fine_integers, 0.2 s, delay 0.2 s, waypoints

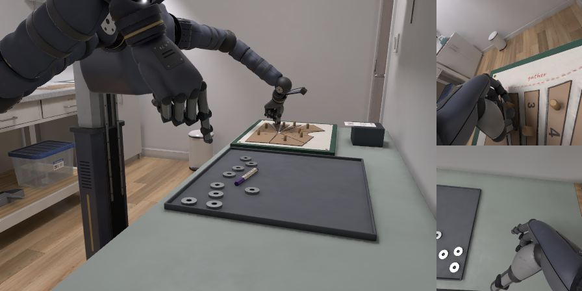R 426 -456 255, -26 48 -84, 88 -23 -41, 72, tips 15 -12 123, 15 106 124, 6 44 75, -10 40 66, -21 39 60. L 348 682 24, -3 3 -100, 49 -87 -4, 2, tips 18 -33 107, 18 -57 108, 7 -43 71, -10 -41 63, -22 -39 57. Base. Camera 687 -977 363, -34 90 -26, 94 35 0
42576,-45575,25469,-20995,-14784,-833,7191,1512,-1226,12300,1535,10557,12375,601,4372,7456,-973,3981,6624,-2147,3895,5987,34816,68168,2431,-30034,-7882,414,201,1762,-3303,10652,1842,-5672,10824,662,-4336,7119,-962,-4091,6285,-2157,-3936,5718,0,0,0

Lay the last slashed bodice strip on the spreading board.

42571,-45579,25470,-21070,-14699,-821,7191,1492,-1200,12307,1636,10564,12423,593,4342,7460,-978,3983,6606,-2130,3897,5983,34819,68223,3130,-29927,-8051,327,60,1761,-3364,10573,1861,-5478,10726,652,-4325,7250,-969,-4006,6409,-2140,-3936,5712,0,7,2
